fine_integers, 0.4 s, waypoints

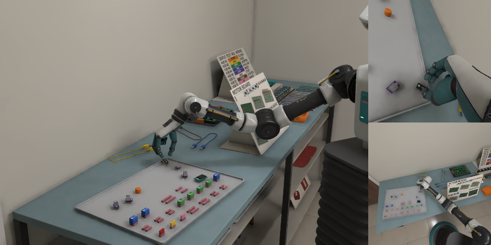R 632 -484 51, 0 0 -100, 100 -10 0, 19, tips 15 30 124, 23 64 125, 6 64 125, -10 40 66, -21 39 59. Base. Camera 1235 1037 722, -39 -87 -31, -91 41 0
63155,-48413,5101,23270,21096,23,1856,1505,3038,12394,2325,6367,12517,603,6419,12525,-988,3996,6629,-2128,3885,5922,0,0,0

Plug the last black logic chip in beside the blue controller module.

63097,-48347,2078,23276,21090,29,1865,1517,3043,12395,2364,6402,12528,598,6430,12480,-993,3987,6629,-2076,3893,5913,14,11,1
